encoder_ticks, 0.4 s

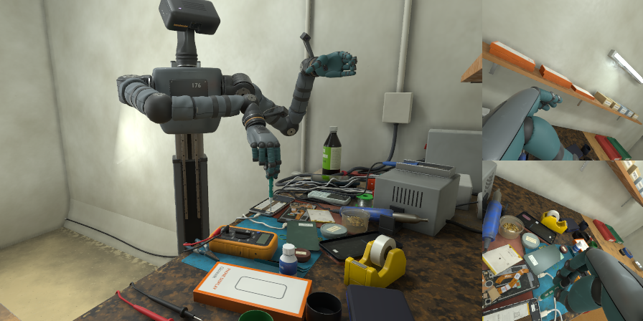R joints 78 -17 -91 86 34 -96 94, 391 197 123, 13 2 -99, 99 9 13, 1, tips 14 39 124, 24 56 126, 6 53 125, -10 43 56, -22 42 51. L joints -28 48 87 132 88 -63 70, 322 387 411, 79 -56 -24, -61 -76 -23, 96, tips 15 12 123, 21 -106 124, 4 -106 125, -13 -107 122, -28 -104 102. Torso joints 688. Camera 1174 -46 342, -96 20 -22, 20 98 -1
2934,1857,1016,3022,2434,961,3120,1,14,39,124,24,56,126,6,53,125,-10,43,56,-22,42,51,1731,2593,3033,3547,3044,1327,2849,96,15,12,123,21,-106,124,4,-106,125,-13,-107,122,-28,-104,102,688

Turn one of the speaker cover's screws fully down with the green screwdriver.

2960,1988,1026,3124,2490,1179,2889,0,13,44,122,23,50,124,6,50,124,-10,43,56,-21,42,51,1731,2592,3033,3548,3044,1327,2849,96,15,12,123,21,-106,124,4,-106,125,-13,-107,122,-28,-104,102,688
